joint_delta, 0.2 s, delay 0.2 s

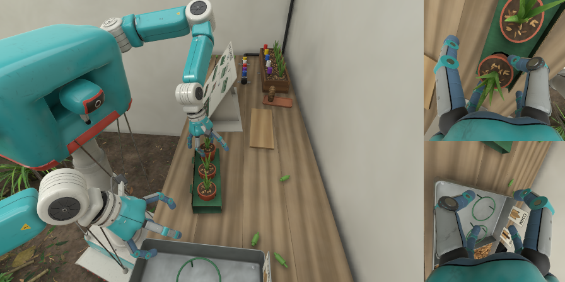R joints 52 62 -47 113 69 -61 63, 516 -208 181, 46 40 -79, 88 -18 43, 85, tips 0 -49 123, 50 0 123, 0 49 123, -50 0 123. L joints 96 47 -109 113 -107 55 3, 450 163 85, 26 -1 -96, 2 -100 1, 54, tips 0 37 123, 75 0 122, 0 -30 123, -75 0 122. Torso joints 507. Camera 728 -400 656, -32 69 -65, 91 41 -1

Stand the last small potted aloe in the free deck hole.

R500500500500500500500501t500501499i500500500r500500500 L477486494487471492513486t500485496i500500500m500520493r499500500
